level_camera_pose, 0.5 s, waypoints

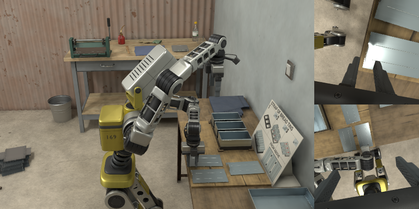R 244 576 1324, 0 100 0, 4 0 -100, 110. L 160 995 1339, 0 100 1, 100 0 4, 28. Base. Camera 1095, -1 44 90, 100 2 0
R561644581500600500504500400110 L540749585500600501600500504028 B500500500

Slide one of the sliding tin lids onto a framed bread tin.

L540765585500600500600500504028
